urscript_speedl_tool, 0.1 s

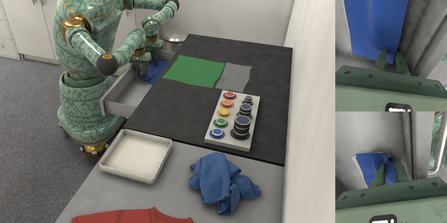R -139 852 1433, 8 100 -3, -94 9 32, 26. L -82 856 1597, 8 100 -3, -94 8 33, 24. Base. Camera 1553, 0 61 79, 100 0 0

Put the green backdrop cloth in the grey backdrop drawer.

speedl(in_tool([0.005, 0.010, -0.001, 0.00, 0.00, 0.00]), a=5) # right
rq_move(194) # right
speedl(in_tool([0.000, 0.000, 0.000, 0.00, 0.00, 0.00]), a=5) # left
rq_move(200) # left
set_base([0.000, 0.000, 0.00])
